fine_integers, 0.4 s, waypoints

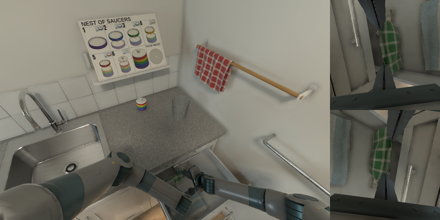R 581 -36 740, 49 46 -74, 58 46 67, 2. L 496 75 740, 56 39 -73, -57 -46 -68, 3. Base. Head 10 42. Camera 138 13 1672, 73 13 -67, 17 -99 0
58128,-3578,73951,11476,24487,9726,216,49647,7524,74027,-22015,10764,-4702,272,0,0,0,1731,7338

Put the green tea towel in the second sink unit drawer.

53768,-6382,68611,12005,25646,7982,0,45193,4724,68699,-23454,11363,-4041,0,9,-14,6,1709,7338
